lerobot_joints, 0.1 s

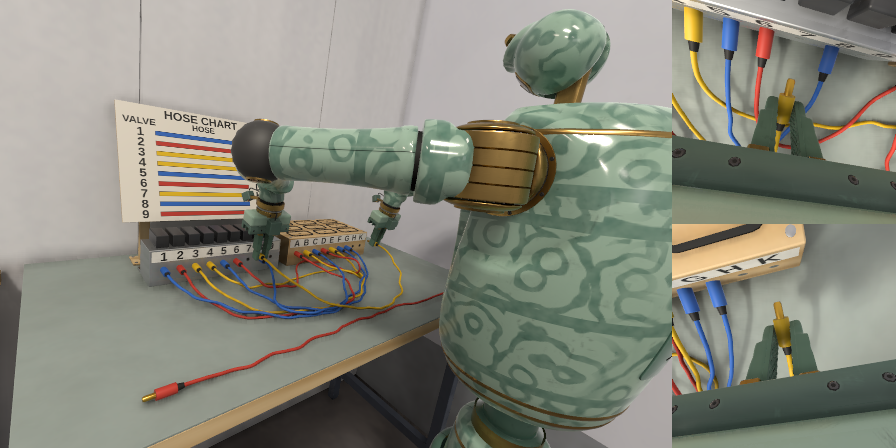R joints 97 35 -111 84 -120 70 -145, 586 -216 76, 27 -1 -96, 0 -100 1, 15. L joints 91 36 -101 78 106 -81 68, 585 236 80, 17 0 -99, 0 -100 0, 15. Torso joints 362. Base. Camera -128 654 378, 71 -67 -23, -65 -74 15
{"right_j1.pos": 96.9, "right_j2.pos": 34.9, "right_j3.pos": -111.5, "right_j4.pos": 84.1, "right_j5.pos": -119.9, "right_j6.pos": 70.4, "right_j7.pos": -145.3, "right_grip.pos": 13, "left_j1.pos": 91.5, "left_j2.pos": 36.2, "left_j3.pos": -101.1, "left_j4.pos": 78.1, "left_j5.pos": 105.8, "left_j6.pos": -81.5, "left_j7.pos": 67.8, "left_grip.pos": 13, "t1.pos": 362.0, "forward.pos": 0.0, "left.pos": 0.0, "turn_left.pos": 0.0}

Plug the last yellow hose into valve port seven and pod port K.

{"right_j1.pos": 96.6, "right_j2.pos": 34.6, "right_j3.pos": -111.4, "right_j4.pos": 83.1, "right_j5.pos": -119.7, "right_j6.pos": 70.1, "right_j7.pos": -145.7, "right_grip.pos": 0, "left_j1.pos": 91.1, "left_j2.pos": 35.6, "left_j3.pos": -101.0, "left_j4.pos": 77.0, "left_j5.pos": 105.8, "left_j6.pos": -81.2, "left_j7.pos": 67.2, "left_grip.pos": 0, "t1.pos": 362.0, "forward.pos": 0.1, "left.pos": 0.0, "turn_left.pos": 0.0}
